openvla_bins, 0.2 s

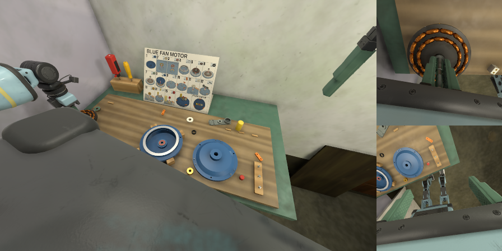R 297 -43 211, 0 64 77, 89 36 -29, 110. L -510 -49 623, 0 65 76, 88 37 -31, 14. Base. Camera 568, 0 -64 -77

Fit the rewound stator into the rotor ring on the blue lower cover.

128 128 128 128 128 128 255 156 122 109 128 128 128 0 128 128 128
